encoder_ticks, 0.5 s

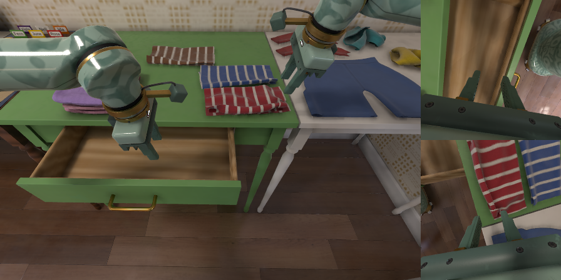R joints 123 38 -101 87 -110 90 -68, 645 -192 919, 24 12 -96, 97 -1 24, 38. L joints 117 39 -99 118 -118 93 -39, 494 125 856, 12 -8 -99, -99 -1 -12, 41. Torso joints 171. Base. Head 0 50. Camera 223 0 1197, 64 0 -77, 0 -100 0
3446,2479,902,3034,800,3072,1270,38,3381,2495,921,3394,706,3107,1609,41,171,0,0,2048,2048,2617

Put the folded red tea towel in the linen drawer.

3404,2458,894,2942,830,3066,1192,38,3365,2335,943,3129,759,3097,1503,41,171,0,0,2048,2049,2617
